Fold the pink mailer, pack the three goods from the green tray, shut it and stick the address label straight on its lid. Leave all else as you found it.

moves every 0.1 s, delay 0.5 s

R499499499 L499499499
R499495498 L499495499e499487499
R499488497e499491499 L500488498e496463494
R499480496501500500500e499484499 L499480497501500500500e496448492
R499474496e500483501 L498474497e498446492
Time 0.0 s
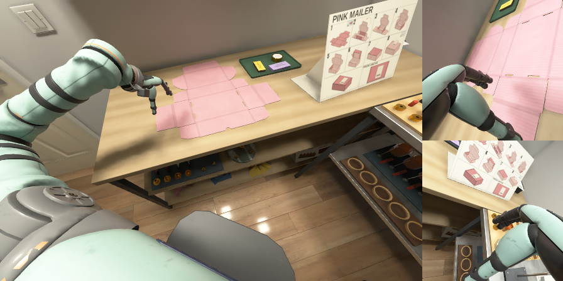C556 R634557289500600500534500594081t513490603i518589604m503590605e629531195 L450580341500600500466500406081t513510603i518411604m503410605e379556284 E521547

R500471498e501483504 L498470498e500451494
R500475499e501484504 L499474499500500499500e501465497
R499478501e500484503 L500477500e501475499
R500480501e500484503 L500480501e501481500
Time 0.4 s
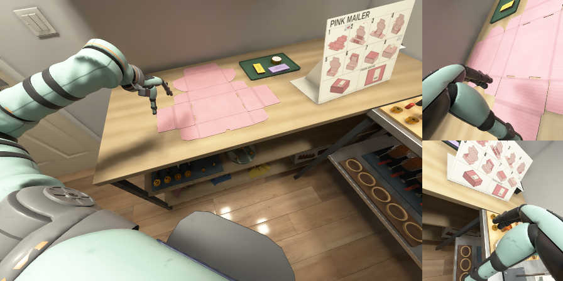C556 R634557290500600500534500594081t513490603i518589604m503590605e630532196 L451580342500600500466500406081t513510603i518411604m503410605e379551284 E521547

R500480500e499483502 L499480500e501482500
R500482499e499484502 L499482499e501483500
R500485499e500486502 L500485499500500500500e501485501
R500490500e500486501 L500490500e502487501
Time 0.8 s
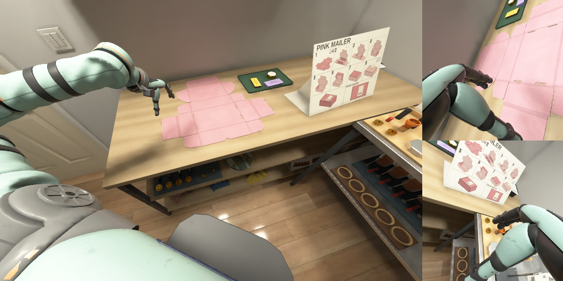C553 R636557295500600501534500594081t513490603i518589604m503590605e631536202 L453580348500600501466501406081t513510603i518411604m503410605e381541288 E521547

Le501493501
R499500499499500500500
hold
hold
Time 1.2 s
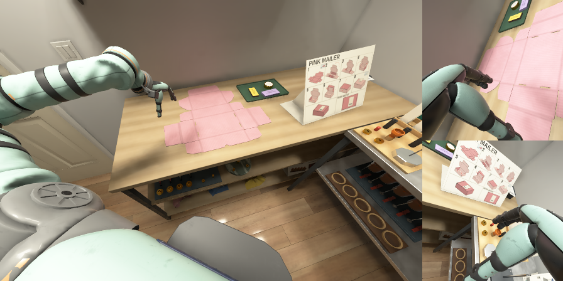C551 R638559299500600500534500594081t513490603i518589604m503590605e632537206 L455581352500600500466500406081t513510603i518411604m503410605e382542291 E521547

R500497499
B500499502
B502495510
B505489522
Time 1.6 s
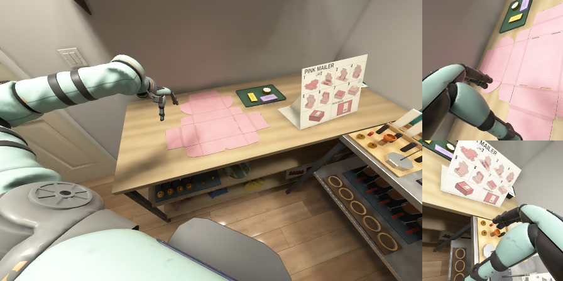C551 R639562301500600500534501594081t513490603i518589604m503590605e633538208 L456585354500600500466500406081t513510603i518411604m503410605e383542294 E521547

B508482535
B511476547
B514471557
B516468564
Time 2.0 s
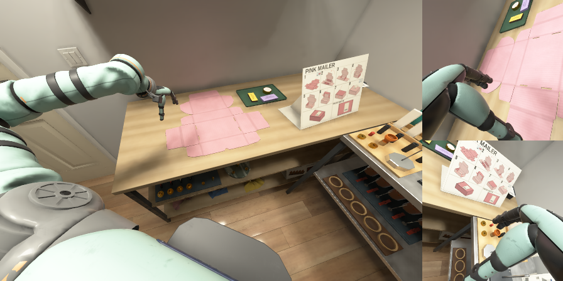C551 R639562301500600500534500594081t513490603i518589604m503590605e633538207 L456584354500600500466500406081t513510603i518411604m503410605e384542294 E521547

B517465570
B518464573
B518464574
B518464572
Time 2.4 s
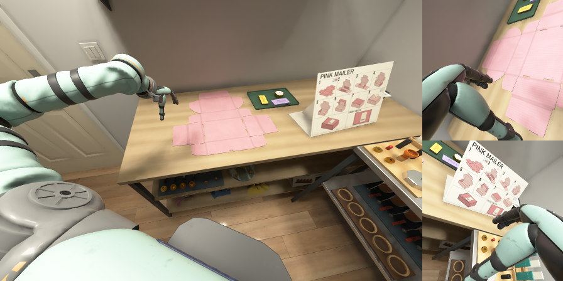C551 R639562301500600500534500594081t513490603i518589604m503590605e632538205 L456584354500600500466500406081t513510603i518411604m503410605e384543296 E521547

B517466567
B515470561
B512474552
B509479542
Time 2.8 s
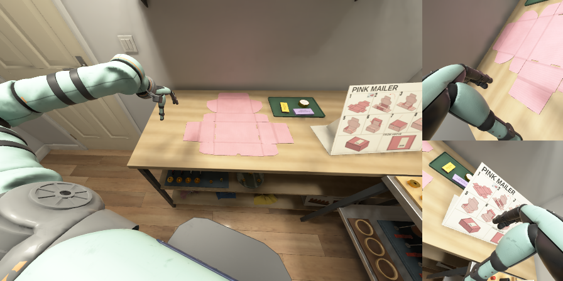C551 R639562301500600500534501594081t513490603i518589604m503590605e630538205 L456584354500600500466500406081t513510603i518411604m503410605e383542297 E521547

B507485530
B504492516
hold
hold
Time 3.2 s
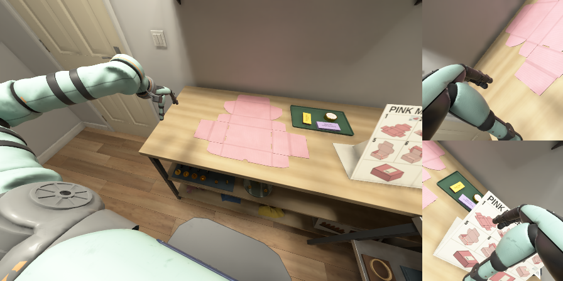C551 R638562301499600499534501594081t513490603i518589604m503590605e630538206 L455584354500600500466500406081t513510603i518411604m503410605e382542296 E521547

L498499499
hold
hold
E499500
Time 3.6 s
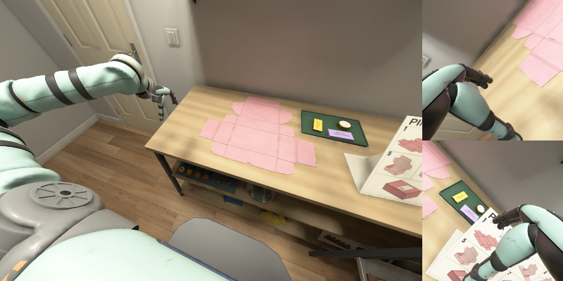C551 R638562301500600499534501594081t513490603i518589604m503590605e632538208 L455584354500600500466500406081t513510603i518411604m503410605e382542293 E521547

E483502
E456504
E427507
E413509
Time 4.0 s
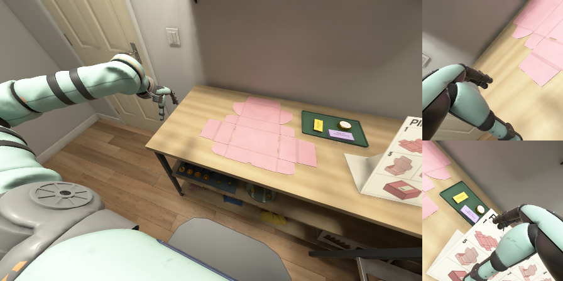C551 R639562301500600500534500594081t513490603i518589604m503590605e633538208 L456584354500600500466500406081t513510603i518411604m503410605e384542293 E521547

E421508
E448505
hold
hold
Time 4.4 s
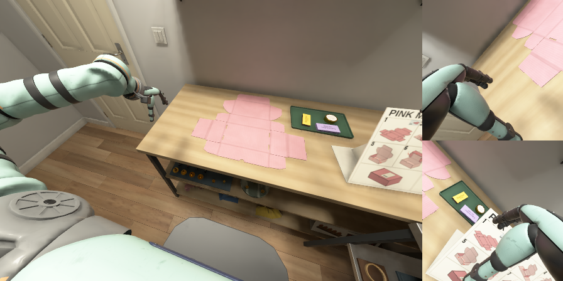C551 R630561315500600500524500597081t513490603i518589604m503590605e634538222 L442584349500600500476500403081t513510603i518411604m503410605e377542281 E515548

hold
hold
hold
hold
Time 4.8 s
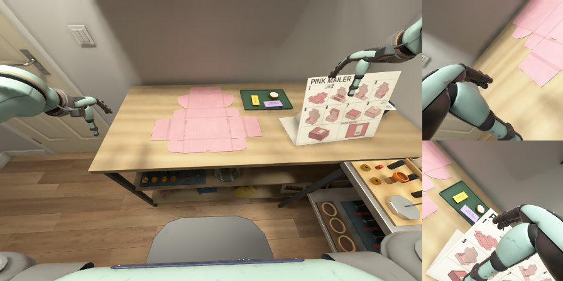C553 R597561351500600500493500600081t513490603i518589604m503590605e629537264 L408583325500600500507500400081t513510603i518411604m503410605e367541241 E498549

R485517509499500500500 L508511514499500500500
R469536519498500500500 L516523528498500500500
R463543525498500500500 L519528536498500500500
R464542524498500500500 L519528536498500500500
R464541522 L520526534499499500500
R464541520499499500500 L520526532499499500500
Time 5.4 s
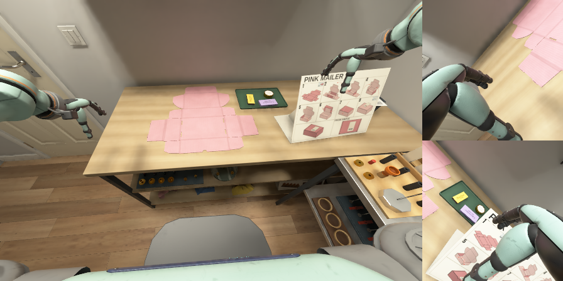C553 R595561353500600500492500600081t513490603i518589604m503590605e629537266 L406583324500600500508500400081t513510603i518411604m503410605e366541238 E496549

R465541520499499500500 L519526531499500500500
R464541521499500500500 L519526532499500500500
R464542522498500499500 L519527534499499500500
R464542523 L519528535499499500500
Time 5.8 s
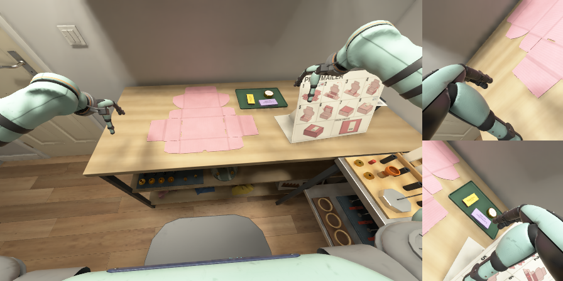C553 R580578362500600495492504600081t513490603i518589604m503590605e622549280 L414595338500600496508496400081t513510603i518411604m503410605e372558255 E496549

R464542523499500500500 L519527534499500500500
R465542522499500500500 L519526533499500500500
R464541521499500500500 L520526533
R467538519 L519525531500500501500
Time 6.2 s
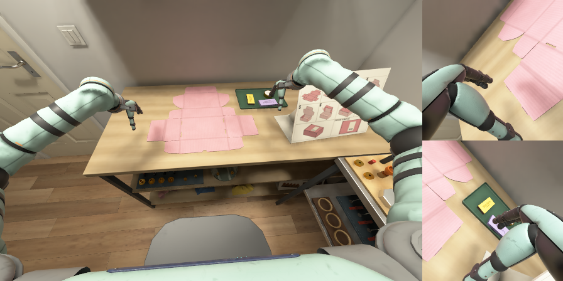C553 R564597372500600493491507599081t513490603i518589604m503590605e610561292 L422607353501600492509492401081t513510603i518411604m503410605e382569271 E496549

R480523511500500500500 L511515518500500501500
R494507503
hold
hold
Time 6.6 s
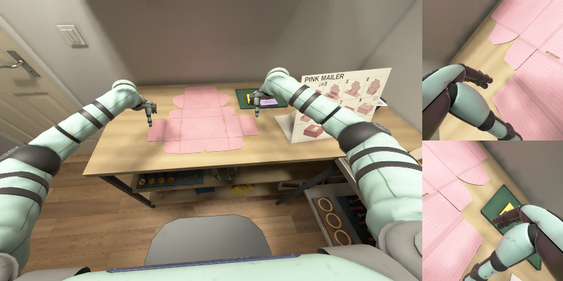C554 R548617382501599489491511599081t513490603i518589604m503590605e592571302 L430620368501599488509488401081t513510603i518411604m503410605e397575283 E496549

hold
hold
L500498500
R500497499
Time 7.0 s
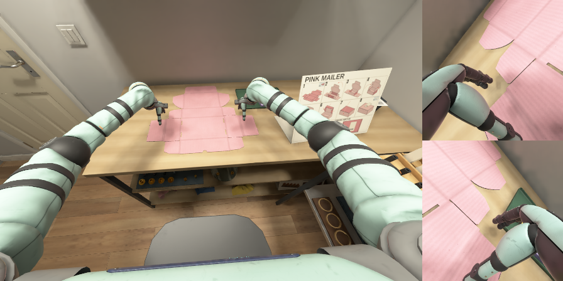C554 R538628387501599487490513599081t513490603i518589604m503590605e578574305 L435628376501599487509487401081t513510603i518411604m503410605e409576289 E496549

R500497498 L500497499
hold
hold
hold
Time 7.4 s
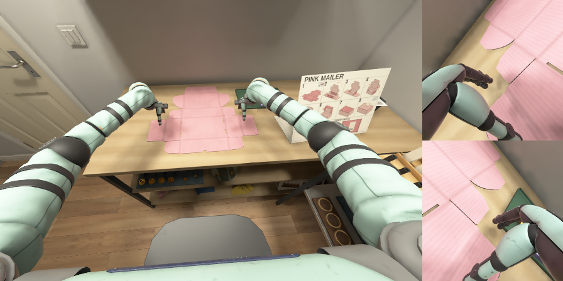C553 R538628387501599488491512599081t513490603i518589604m503590605e578575306 L435628377501599488510488401081t513510603i518411604m503410605e409577290 E496549

R500512500501499499500 L501513500
R500525502 L501526501500499499500
R500523501 L501523500
R501514499 L500514499
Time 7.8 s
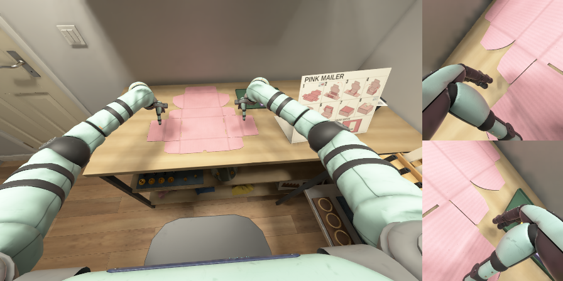C553 R538627387501599488491512599081t513490603i518589604m503590605e579575306 L435627377501599488510488401081t513510603i518411604m503410605e409576290 E496549

R501505498 L500506498
hold
R500501499
hold
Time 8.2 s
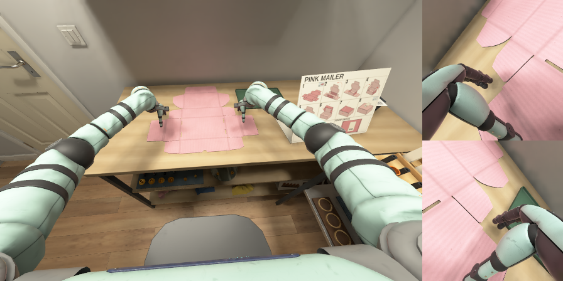C553 R538633388502599488490512599081t513490603i518589604m503590605e576577305 L435633377502599488510487401081t513510603i518411604m503410605e411579290 E496549

R500501499 L501502499
R498500494m500498501 L503501494
R496500487 L506500488
R497499479 L507500480m501503502
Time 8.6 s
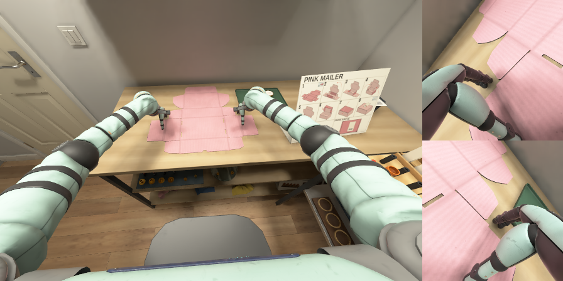C553 R538637389502599489490511599081t513490603i518589604m504591605e575578306 L435637378502599489510489401081t513510603i518411604m504409605e412580291 E496549

R500499472 L505500473
R502499468m500496501 L503500468m501506502
R503500467m500496501 L503500467
R503500468 L502501467498500500500m500506501
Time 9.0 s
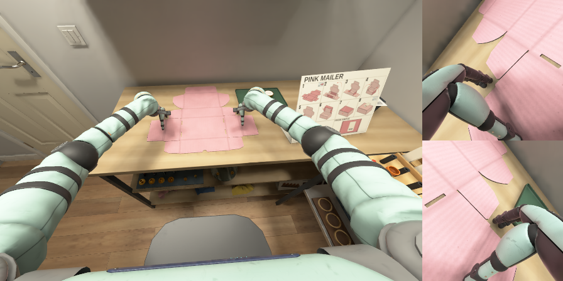C553 R538637387502599490490511599081t513490603i518589604m503592605e576579305 L436637377501599489511489401081t513510603i518411604m503407604e412580290 E496549

R503500469e519501489 L502501468m500506501
R503500468 L502501468i500501500
R503500467i500499501 L502501467e485501486
R502500467 L502501467
